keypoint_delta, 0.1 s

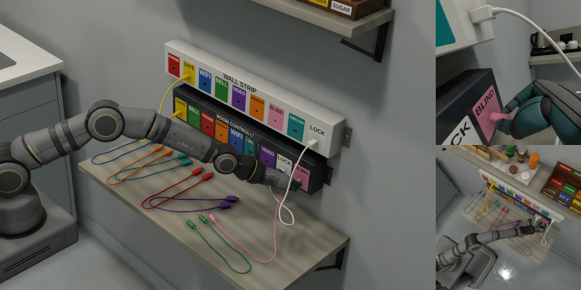R 239 999 1338, 61 55 57, 68 2 -73, 2, tips 12 29 104, 13 49 106, 6 38 53. Base. Camera 1139, 2 55 83, 100 -3 0

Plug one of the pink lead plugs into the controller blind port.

R499500500497500503503501497t500499500i500501500m500500501 B500500500
